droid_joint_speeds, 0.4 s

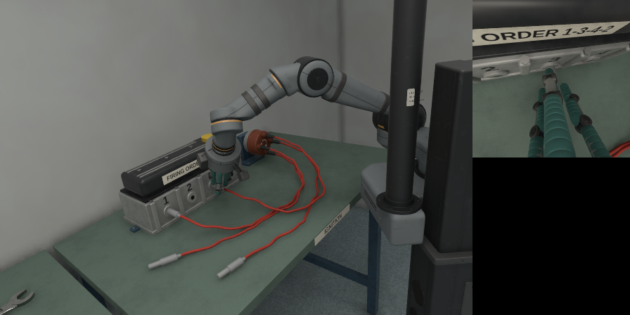R joints -27 -76 52 66 -58 72 16, 243 598 62, 50 23 -83, 86 -13 49, 31. Torso joints 674. Base. Camera -710 444 544, 92 8 -38, 4 -99 -13

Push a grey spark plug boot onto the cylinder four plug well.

[0.09, -0.13, -0.16, 0.04, 0.11, 0.02, -0.21, 0.73, -0.005, 0.000, 0.000, 0.000]
